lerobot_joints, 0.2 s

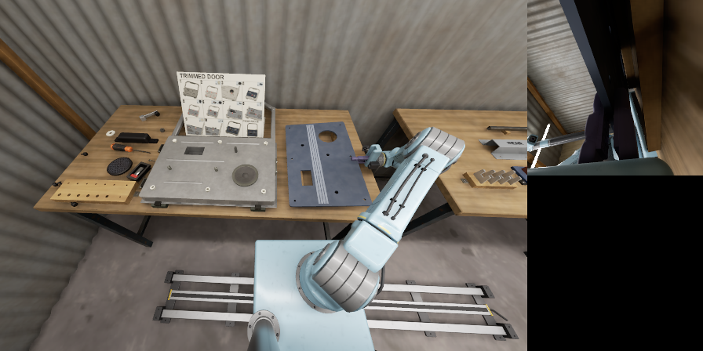R joints 44 69 4 75 1 134 70, 522 -219 54, 3 99 -10, -1 -10 -100, 6. Torso joints 488. Base. Head 0 55. Camera 12 185 664, 57 0 -82, 0 -100 0
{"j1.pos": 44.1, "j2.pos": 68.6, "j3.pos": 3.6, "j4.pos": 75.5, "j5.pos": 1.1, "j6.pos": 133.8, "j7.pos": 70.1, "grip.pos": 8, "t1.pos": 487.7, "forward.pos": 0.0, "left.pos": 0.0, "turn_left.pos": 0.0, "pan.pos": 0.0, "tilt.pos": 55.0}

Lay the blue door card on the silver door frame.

{"j1.pos": 46.2, "j2.pos": 67.4, "j3.pos": 6.9, "j4.pos": 76.6, "j5.pos": -0.9, "j6.pos": 137.9, "j7.pos": 69.2, "grip.pos": 1, "t1.pos": 488.0, "forward.pos": 0.0, "left.pos": 0.1, "turn_left.pos": 0.0, "pan.pos": 0.0, "tilt.pos": 55.0}
